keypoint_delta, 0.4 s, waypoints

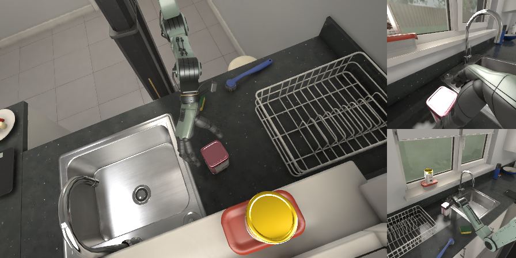R -69 687 240, 47 77 -42, -67 0 -74, 103, tips 19 -5 148, 27 117 150, 5 117 150, -16 118 146. Camera 813, -15 90 41, 99 17 0

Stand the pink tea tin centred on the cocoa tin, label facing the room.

R470506456492490584597491537t500500500i500500500m500500500r500500500
